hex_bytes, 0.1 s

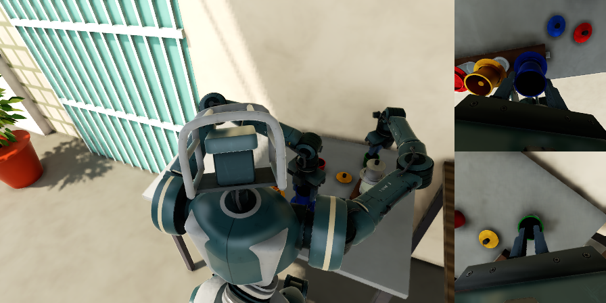R 508 878 878, -6 98 17, 95 0 30, 15. L 161 770 608, 0 100 0, 65 1 -76, 57. Base. Camera 964, -9 67 74, 99 13 0

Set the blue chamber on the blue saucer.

8067FF803800800800DC080080181A800800800883800800800
